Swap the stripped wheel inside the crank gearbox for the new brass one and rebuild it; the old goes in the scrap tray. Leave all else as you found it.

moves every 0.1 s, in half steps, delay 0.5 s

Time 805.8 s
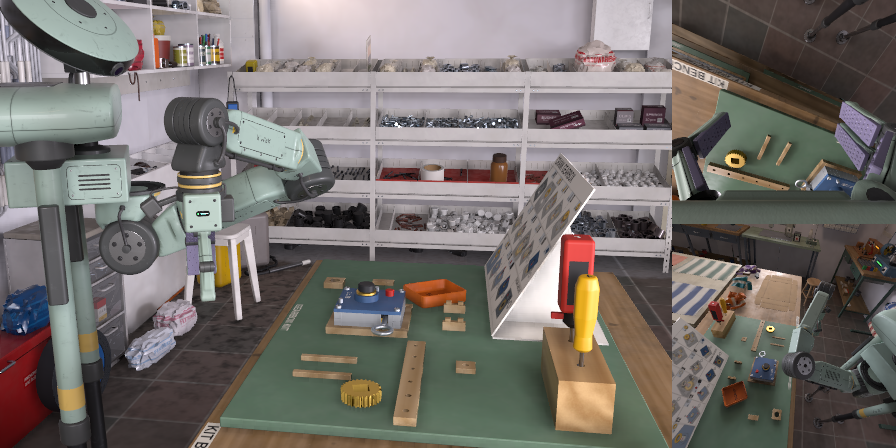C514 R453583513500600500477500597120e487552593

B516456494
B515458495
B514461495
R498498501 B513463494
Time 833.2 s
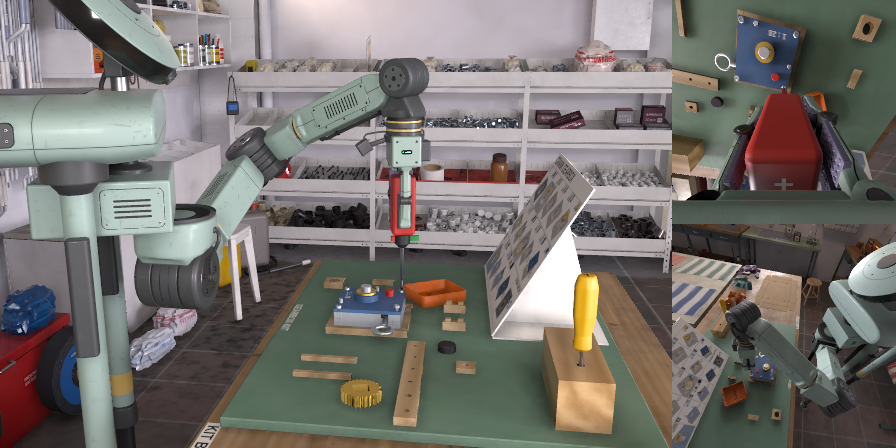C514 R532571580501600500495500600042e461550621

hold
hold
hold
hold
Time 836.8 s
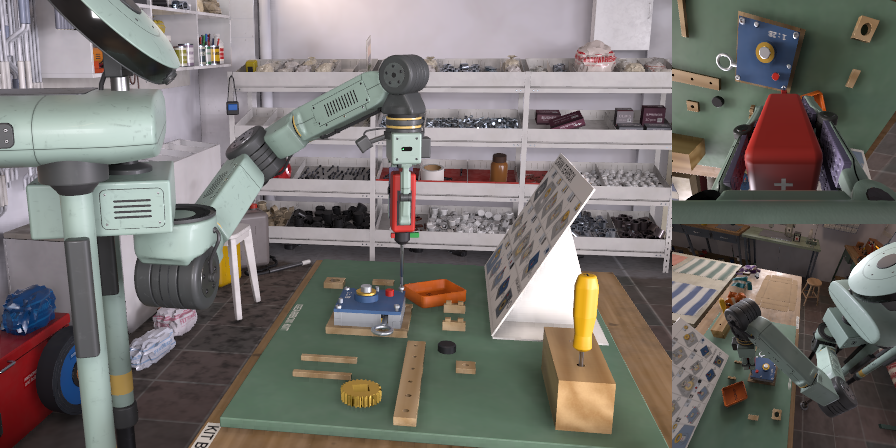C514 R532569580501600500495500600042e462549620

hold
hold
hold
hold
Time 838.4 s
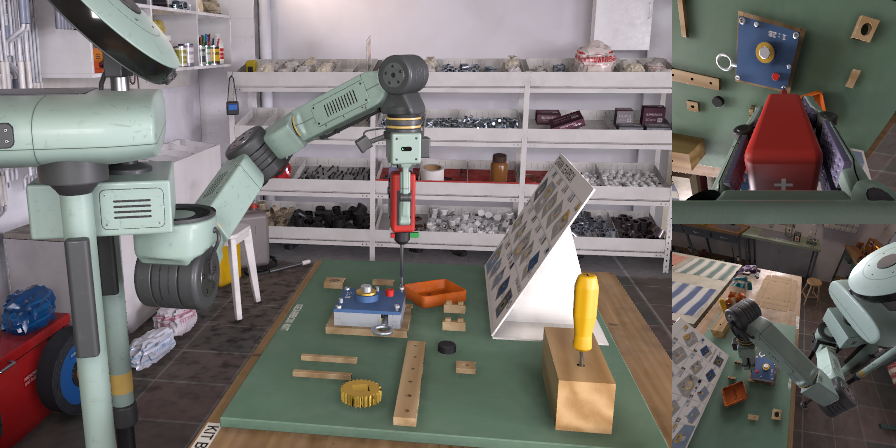C514 R532569580501600500495500600042e461549621

R410498514e414502514
R422500512e426504510
R444508509e446508507
R464516507
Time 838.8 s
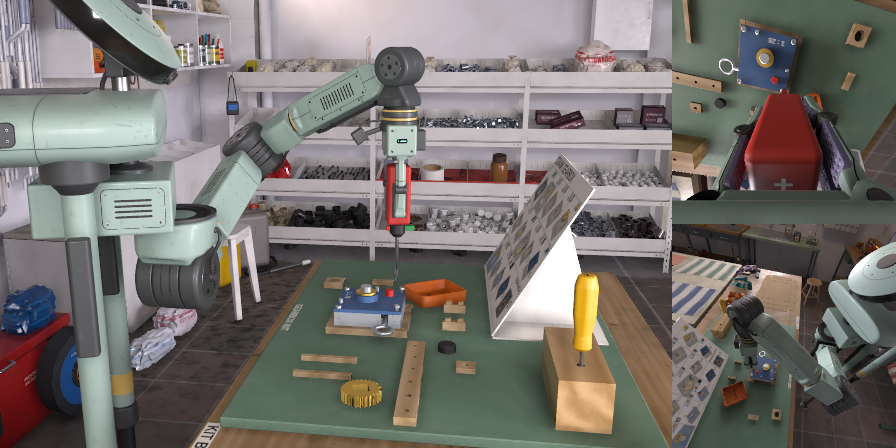C514 R528566581500600500495500600042e458547620

R482522502
R494524500
R500522500e490504502
R500518500e484494498
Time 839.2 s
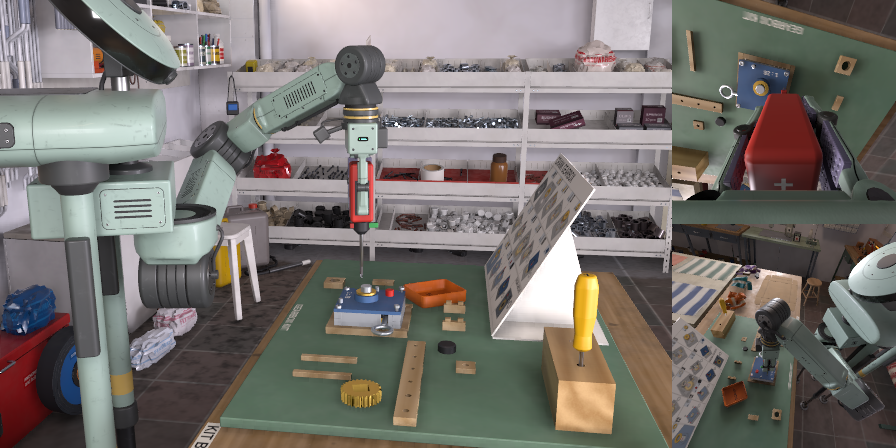C514 R511565584501600500495500600042e442547623

Re488492496
hold
hold
hold
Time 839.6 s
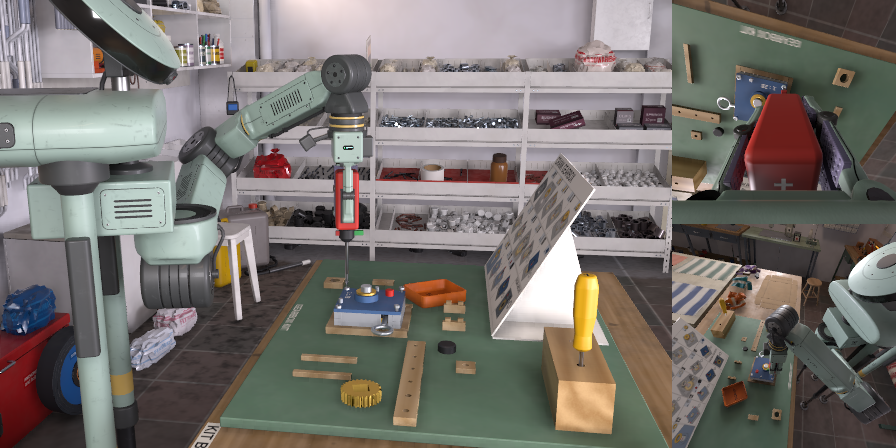C514 R506570585500600500495500600042e437550625

hold
hold
hold
R500512502
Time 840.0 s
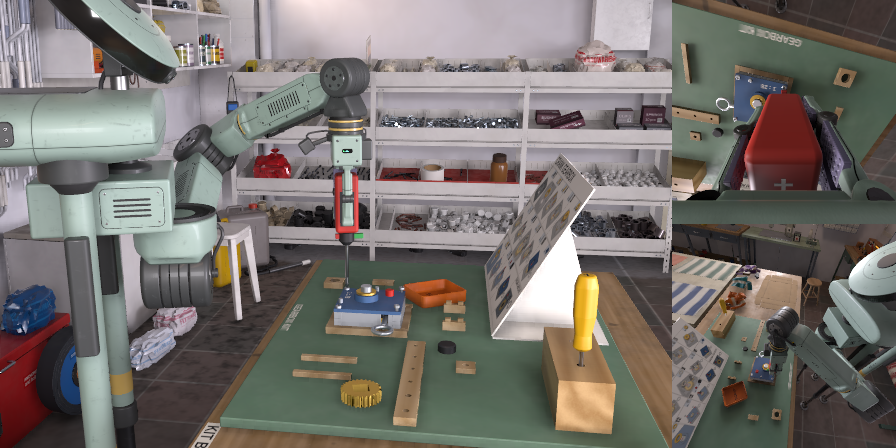C514 R506571585501600500495500600042e435549624

hold
hold
R502510502
hold
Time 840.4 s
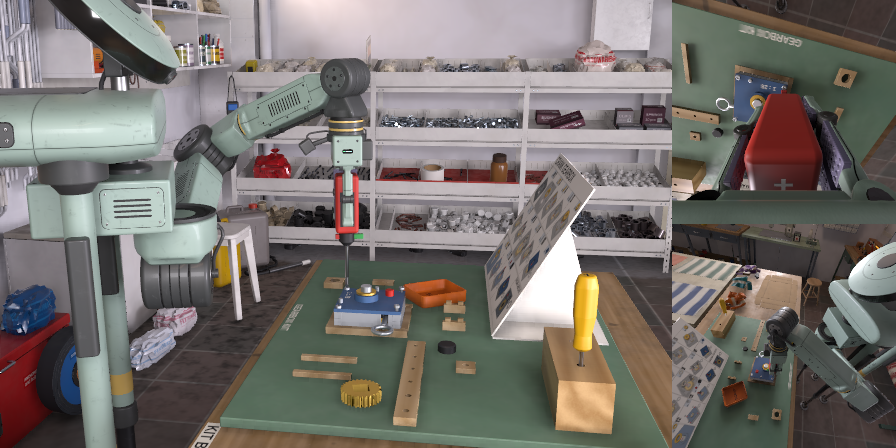C514 R506571585501600500495500600042e435549624

hold
R500512500
R500512500
hold
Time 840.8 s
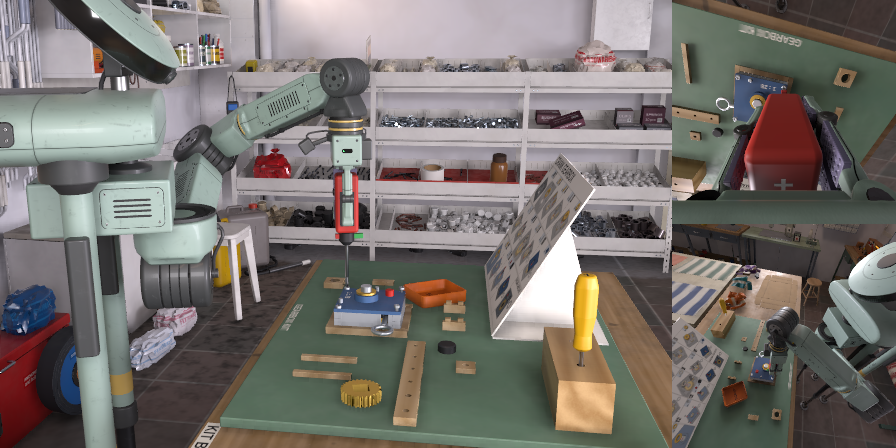C514 R506571585501600500495500600042e435549624

R500512502
R500512502
hold
R502512500
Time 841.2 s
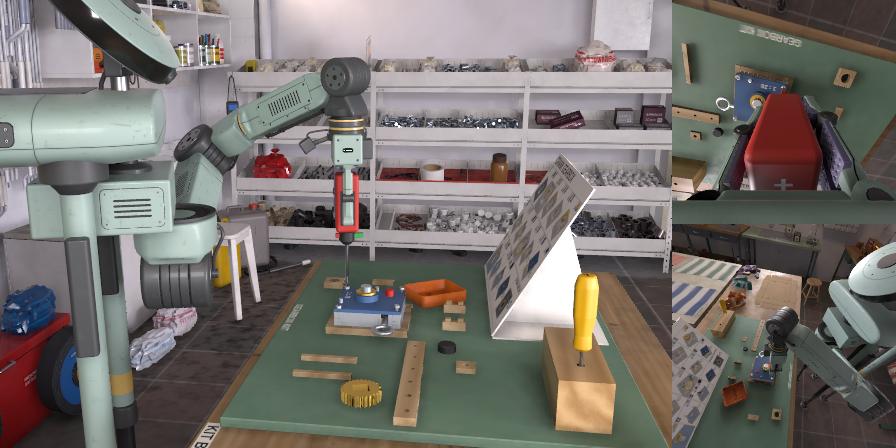C514 R506570585501600500495500600042e435549624

hold
R500512502
R500512502
hold
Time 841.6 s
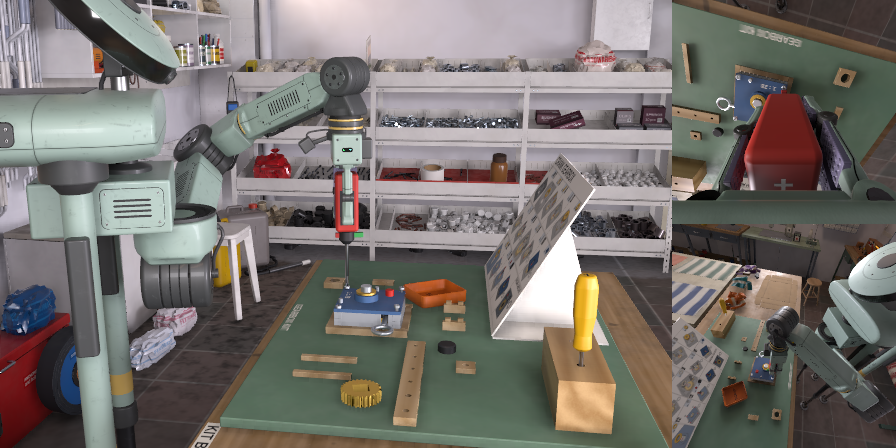C514 R506570585501600500495500600042e435549624

R502512500
hold
R500512500
R500512502
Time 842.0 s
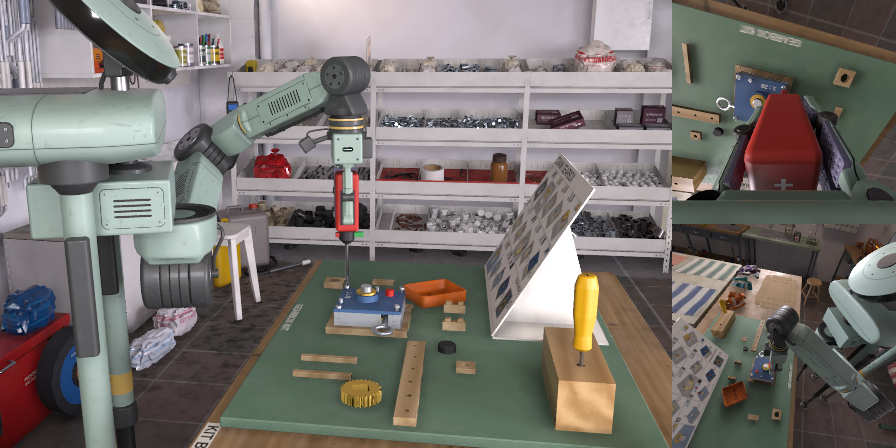C514 R506570585501600500495500600042e435548624

R500512502
hold
R500512500
hold
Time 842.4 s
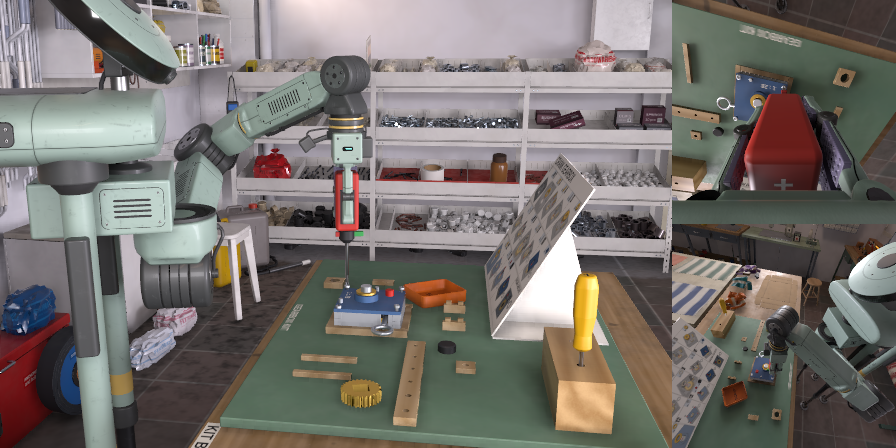C514 R506570585501600500495500600042e435548624

R502512500
hold
hold
R500510502
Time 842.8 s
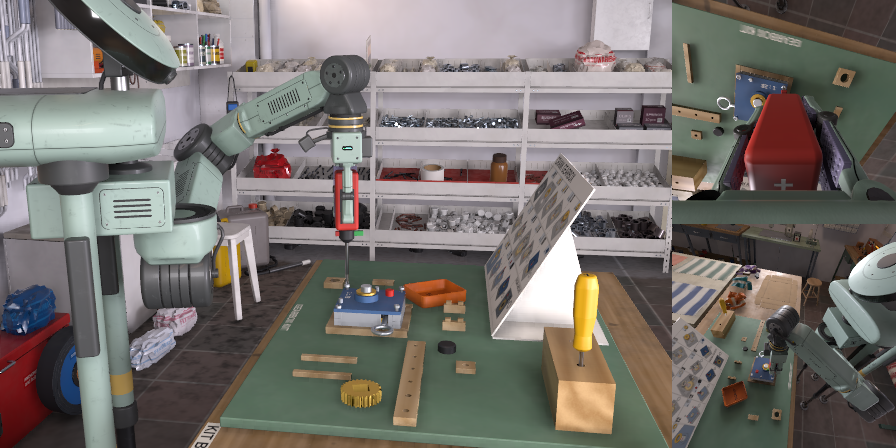C514 R506569585501600500495500600042e435548624

hold
hold
hold
hold
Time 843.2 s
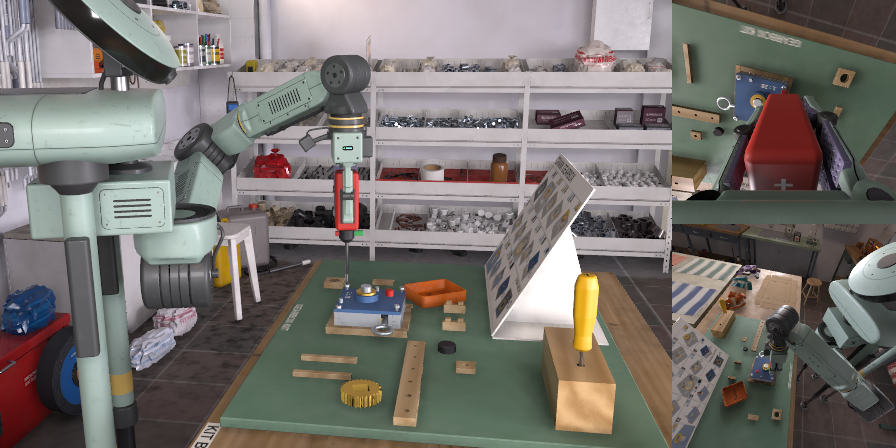C514 R506569585500600500495500600042e435548624

hold
hold
hold
hold
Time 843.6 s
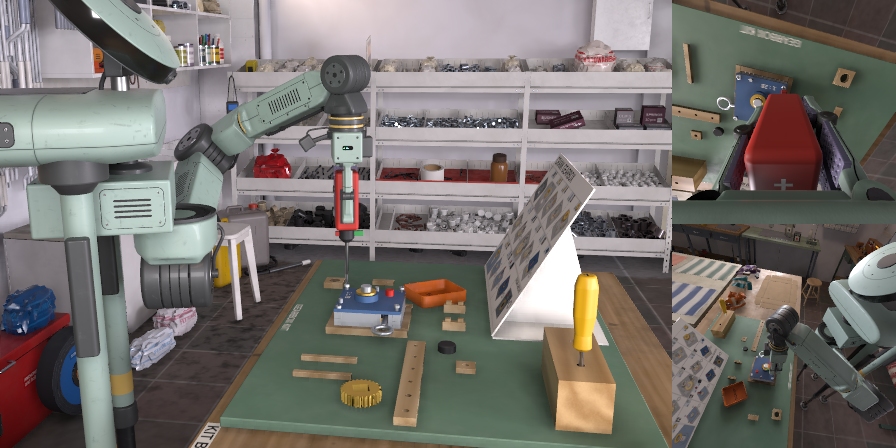C514 R506569585501600500495500600042e435548624

hold
R500492500
R500478496e516496498
R498472482e522494498
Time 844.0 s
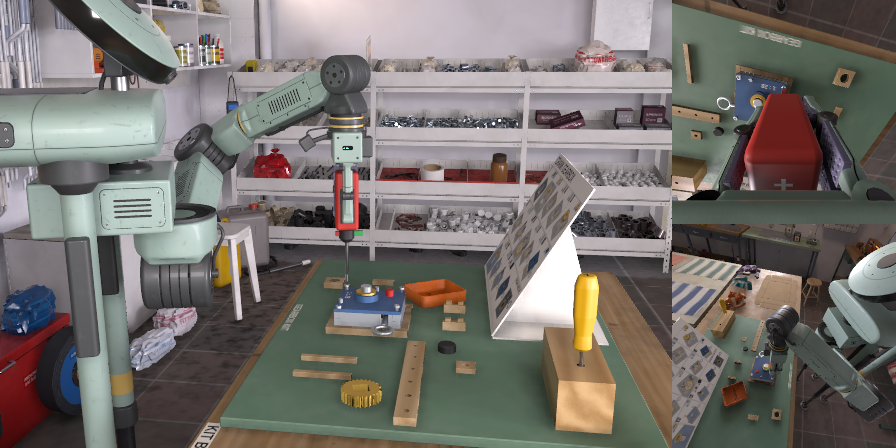C514 R506569585501600500495500600042e435548624

R493480462
R489490434e526484491
R486496414e534482489
R486498410e542486489
